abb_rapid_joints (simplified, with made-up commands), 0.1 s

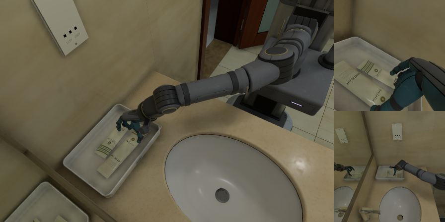R joints -6 75 -73 54 51 46 59, 640 -312 65, 37 0 -93, 0 -100 0, 48, tips 12 -1 102, 12 82 104, 5 37 63. Torso joints 411. Camera 840 18 698, -45 -36 -82, -55 83 -6
MoveAbsJ [-5.7,75.5,-72.8,54.2,51.1,45.5,59.3], v10, fine, tool0;
g_MoveTo 48.1;
Set_thumb [12.4,-1.2,102.4];
Set_index [12.0,82.3,104.1];
Set_middle [5.4,36.7,62.7];
Set_torso [411.3];

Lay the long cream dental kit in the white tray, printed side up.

MoveAbsJ [-16.1,64.2,-74.5,73.9,49.7,42.5,49.8], v800, fine, tool0;
g_MoveTo 50.8;
Set_thumb [13.9,-3.7,104.8];
Set_index [12.3,81.5,104.9];
Set_middle [5.4,36.7,62.8];
